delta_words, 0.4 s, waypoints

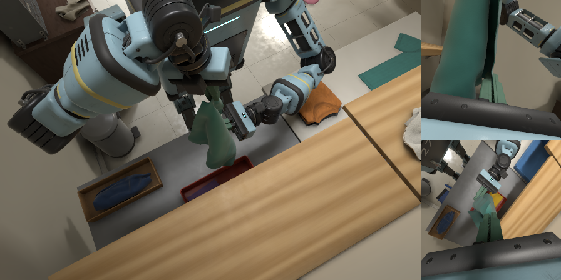R -21 464 289, 22 98 3, 96 -21 -21, 2. L -39 691 308, -89 -21 -41, -42 0 91, 2. Base. Camera 1045, -5 93 37, 100 6 0

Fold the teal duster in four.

R left 13 down 14 near 6 tipaway 3 cw 5 open 1 L right 17 down 1 away 10 tipaway 3 cw 3 tipright 6 open 1 B500500500
